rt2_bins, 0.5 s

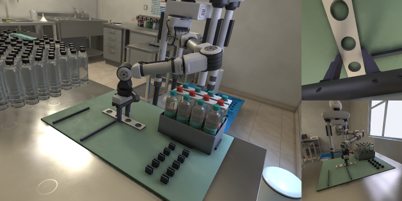R 669 -6 24, 0 0 -100, 100 1 0, 45. Base. Camera 1297 517 513, -77 -47 -43, -56 82 11

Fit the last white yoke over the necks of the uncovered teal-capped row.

0 133 142 175 128 128 128 173 128 128 128
